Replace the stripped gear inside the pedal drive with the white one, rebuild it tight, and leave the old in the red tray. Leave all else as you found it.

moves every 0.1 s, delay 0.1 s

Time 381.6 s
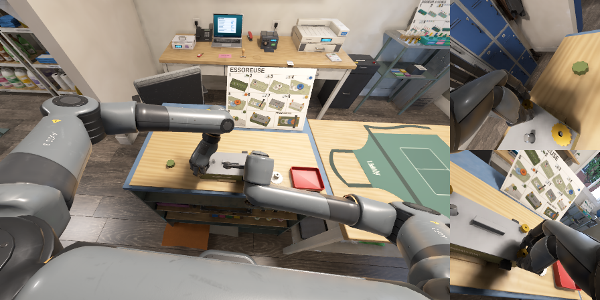C553 R528639329500600499529500596017t517529624i525564625m506563625r487540565e603594269 L478638334500600500549500587021t517475624i525438625m506437625r487460567e423559314 E506553

R500500499500461500500r500500497 L501500500500461499500t501490498m500504498
R500500499500454501500e531461491 L500500500500455499500t501490498i499507498m500505498r500500497
R500500499499452501500r500500497 L500499500500453500500t501490498r500500497
R501500498499452501500 L500500500500453500500t501488497i499508497m500506498r500500497e470496483
R501500498499452501500 L500500500500453499500t501487496i499509497m500507497r500500497
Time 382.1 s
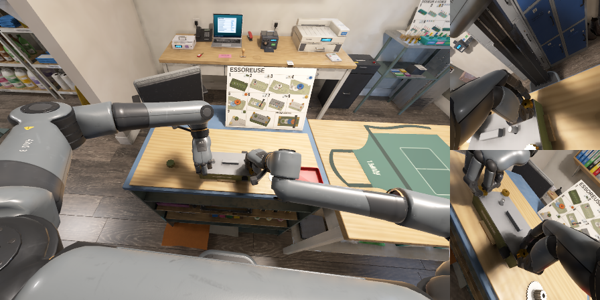C553 R528639329501600499452501588017t517530623i525563624m506563625r487540561e617577265 L478638334499600500472500596018t517472623i525438625m506437624r487460562e412559309 E506553

R501500499499456501500r500501497 L500500500500456499500t501486496r500500497e470492479
R501500499499461501500 L499499500500461499500
R501500500500465501500 L499499500500465500500r500499497
R501500500500467500500 L500500500501466500500
R501500500500466499500t502516496r500501499 L500500500501466500500e481486482
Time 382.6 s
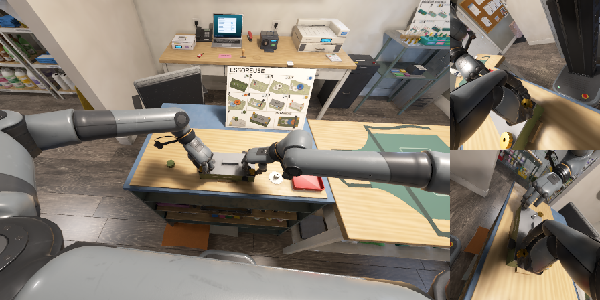C553 R529640329500600500405500530017t517530623i525563624m506563625r487541557e618555274 L478639334499600500413500549017t516472623i525439625m506437624r487459558e398556298 E506553

R501500500499464499500 L499500501501465500500r500499499
R501500500499462500500 L498500501501464500500
R501500500499463500500 L499500501501465500500
R500499500499467500500 L499500500500467500500
R500500500499468500500e490505509 L499500499500469500500e487515479
